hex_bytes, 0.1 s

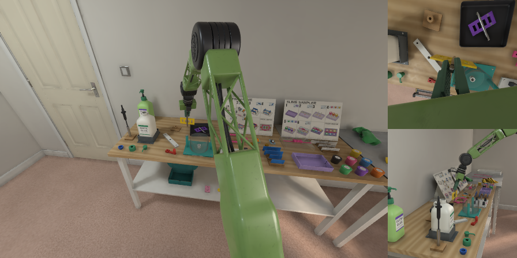R -50 511 959, -7 95 30, 97 0 25, 11. Base. Head -12 33. Camera 718, 0 54 84, 100 0 0

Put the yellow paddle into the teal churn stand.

70B8687968038057D9FEB800800800800800
